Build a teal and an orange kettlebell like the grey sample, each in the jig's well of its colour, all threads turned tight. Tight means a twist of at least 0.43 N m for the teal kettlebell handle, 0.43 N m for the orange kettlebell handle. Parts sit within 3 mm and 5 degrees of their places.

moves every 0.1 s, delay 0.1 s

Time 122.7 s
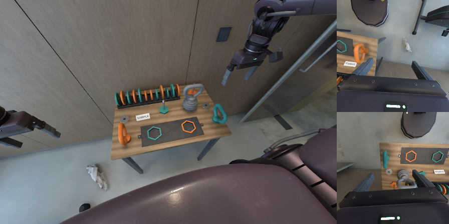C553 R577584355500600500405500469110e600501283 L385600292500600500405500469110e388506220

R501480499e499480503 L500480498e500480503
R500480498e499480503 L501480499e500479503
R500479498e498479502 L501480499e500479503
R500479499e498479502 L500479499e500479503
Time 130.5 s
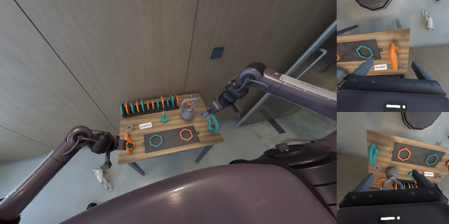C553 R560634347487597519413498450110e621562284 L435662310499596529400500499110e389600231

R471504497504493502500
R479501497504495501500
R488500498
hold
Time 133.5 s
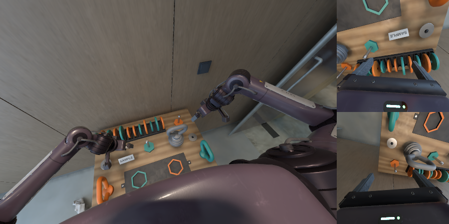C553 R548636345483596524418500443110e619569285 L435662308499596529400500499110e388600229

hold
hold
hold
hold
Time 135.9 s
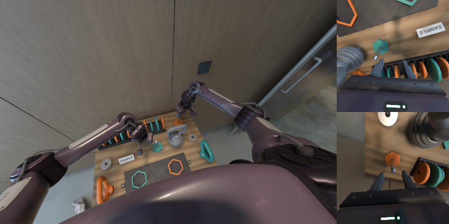C553 R525675375489598514421500439050e582593310 L466675322501598518400500505050e407597265

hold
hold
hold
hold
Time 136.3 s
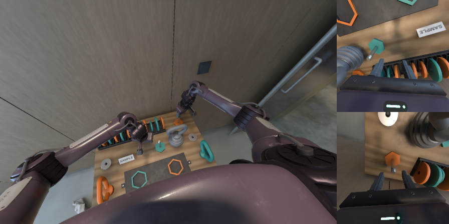C553 R525675375489598514421500439050e582593310 L467675322501598518400500505050e407597265

hold
hold
L512496495502505500500
L524492491505510499500
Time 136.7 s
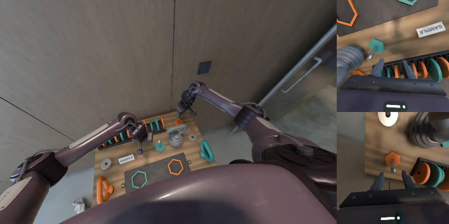C553 R525675375489598514421500439050e582593310 L471674321502598520400500510050e408597265

L527492491508513498500
L524494492508514498500
L522499495508514498500
L521505498508513498500
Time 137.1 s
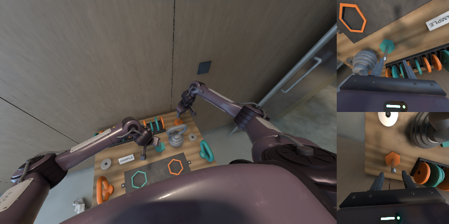C553 R525675375489598514421500439050e582593310 L481673319510595530405500530050e407598264

L516513503507510498500
L511521507505507498500
L507527509e508503504
L505529510e512504507
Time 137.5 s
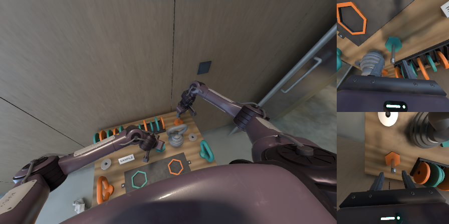C553 R525675375489598514421500439050e582593310 L486683322514593534408500539050e408599264

L504527510e514505506
L503524508
L502519506
L502514504
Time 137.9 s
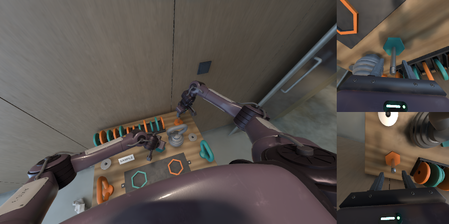C553 R525675375489598514421500439050e581593310 L488693326514593534408500538050e414602265

L500507502
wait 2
L499499498500500500460
L500499499500500500460
L500499499500500500460
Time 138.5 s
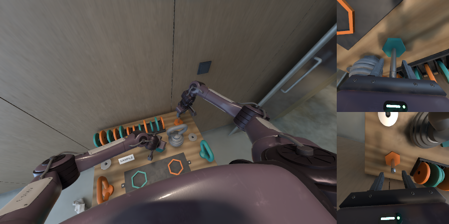C553 R525675375489598514421500439050e582593310 L488694327514593534408500538050e415602265

hold
L499499499500500500461
hold
hold
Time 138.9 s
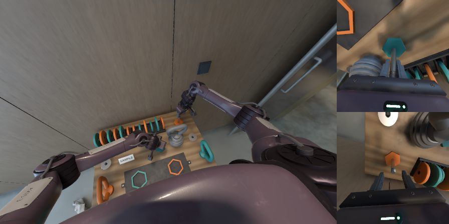C553 R525675375489598514421500439050e581593310 L488694327514593534408500539016e415602265

hold
hold
hold
L499498498
L498491496
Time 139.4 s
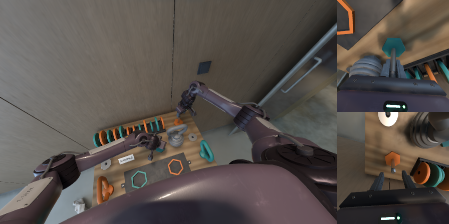C553 R525675375489598514421500439050e581593310 L488694326514593534408500539016e415602265

L495484491500499500500
L489481481
L482483468501498499500
L477486459500497499500e468492478
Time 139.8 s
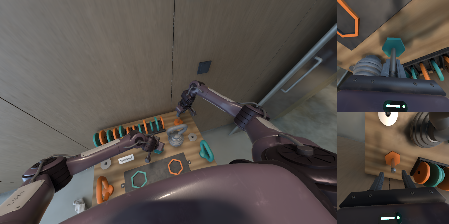C553 R525675374489598514421500439050e581593309 L483688318514593535407500537016e406601259

L475487456e469490476
L475489456500498500500e470489473
L475491455500497500500e471488470
L475494455500496500500e473487469
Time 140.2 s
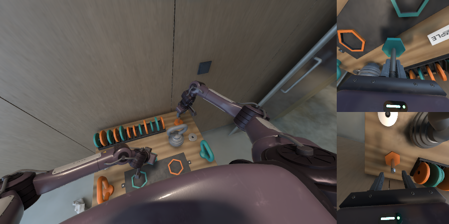C553 R525675375489598514421500439050e582593310 L472683300513593535406501533016e393596248

L475498454500497500500e475484468
L474502455500498500500e477482467
L475505458501498500500e481482469
L480508467
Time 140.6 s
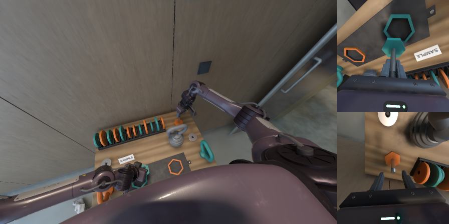C553 R525674375489598514421500439050e582593310 L460685279511593536404500529016e382589233

L487509478
L494506489
L498501496
hold
